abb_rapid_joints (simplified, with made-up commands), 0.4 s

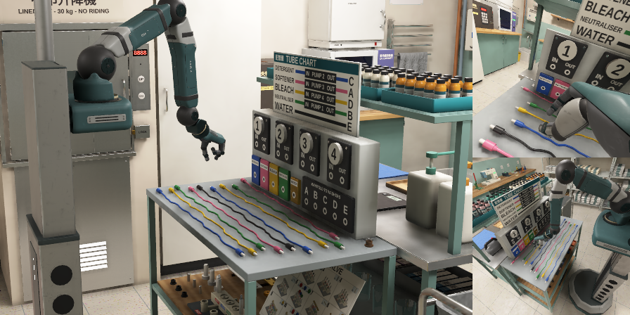R joints -24 57 119 -40 35, 523 242 153, 6 40 -91, 100 -6 4, 9, tips 15 30 124, 15 64 125, 6 44 74. Torso joints 906. Camera -388 -2023 707, 40 89 -22, 91 -41 0
MoveAbsJ [-24.1,56.7,118.7,-40.3,35.0], v10, fine, tool0;
g_MoveTo 9.1;
Set_thumb [15.4,29.5,124.3];
Set_index [15.3,63.6,124.9];
Set_middle [6.2,43.7,74.3];
Set_torso [905.6];

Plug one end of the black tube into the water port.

MoveAbsJ [-30.7,67.7,110.3,-45.4,45.2], v300, fine, tool0;
g_MoveTo 10.2;
Set_thumb [15.5,28.8,124.4];
Set_index [15.1,64.6,125.0];
Set_middle [6.2,43.6,74.3];
